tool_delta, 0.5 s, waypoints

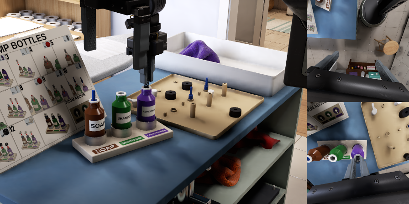R -6 479 1249, 0 100 0, 67 0 74, 13. L -57 245 751, 0 100 0, 71 0 -71, 110. Base. Camera 650, 1 40 91, 100 -3 0

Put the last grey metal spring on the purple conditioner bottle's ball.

R500500510500500500496 L500500500 B500500500
